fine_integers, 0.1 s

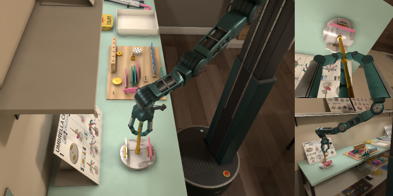R 603 212 191, 14 15 -98, 45 87 19, 11, tips 0 -14 152, 12 7 152, -11 7 152. Base. Camera 881 903 1183, -27 -64 -72, -94 32 7
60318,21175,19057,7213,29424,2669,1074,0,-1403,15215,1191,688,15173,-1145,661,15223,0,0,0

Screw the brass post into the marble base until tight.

60330,21227,19204,3265,30342,2927,1179,0,-1467,15203,1297,741,15177,-1248,713,15228,-3,0,2
